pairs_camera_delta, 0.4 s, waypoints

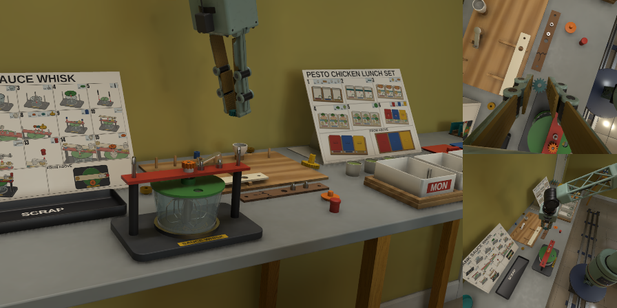R 11 -111 1108, 14 89 44, 65 26 -71, 30. Base. Camera 1303, 6 -96 -28

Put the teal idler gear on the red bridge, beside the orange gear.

position x=-51 y=+49 z=-99 rotation rx=-1.5 ry=-0.4 rz=+0.3 grip=-29 | base forward=-1 left=+0 turn_left=+0.0
